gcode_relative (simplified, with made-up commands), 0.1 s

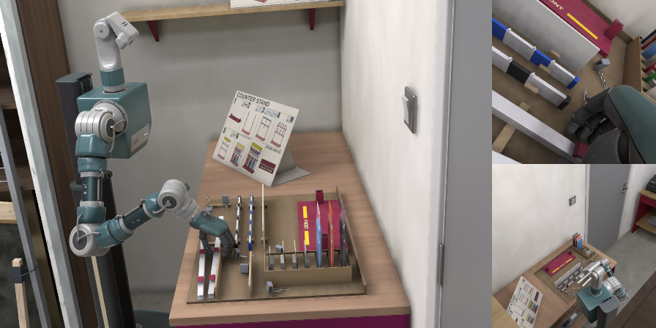R 459 -267 29, 0 4 -100, 97 25 1, 30, tips 15 25 124, 21 69 125, 4 69 125, -12 70 122, -28 72 109. Base. Camera 1059 -1730 903, -30 88 -36, 95 29 -8

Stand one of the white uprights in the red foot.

G91 G1 X0.0 Y0.0 Z0.0 A0.0 B0.0 C0.0 S25.3
M100 (thumb) 0.0 1.0 0.0
M100 (middle) 0.0 1.0 0.0
